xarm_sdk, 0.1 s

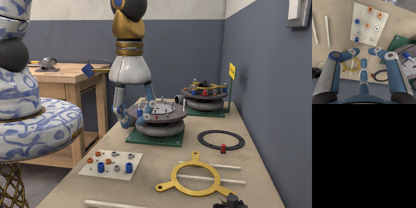R 429 -71 125, -1 1 -100, 26 97 1, 26, tips 0 -21 147, 18 10 147, -18 10 146. Base. Camera 580 -574 317, -17 94 -28, 98 18 1
arm.set_servo_cartesian([428.8, -70.8, 125.3, 179.5, -1.0, 164.8])
arm.set_gripper_position(154)
arm.move_thumb(0.0, -20.9, 146.5)
arm.move_index(17.8, 10.5, 146.7)
arm.move_middle(-18.3, 10.2, 146.5)
base.move(0.0, 0.0, 0.0)

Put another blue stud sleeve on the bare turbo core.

arm.set_servo_cartesian([430.5, -92.8, 73.8, 179.9, -0.5, 164.1])
arm.move_thumb(0.0, -21.0, 146.5)
arm.move_index(17.9, 10.6, 146.6)
arm.move_middle(-18.3, 10.4, 146.4)
base.move(0.1, -0.1, 0.0)
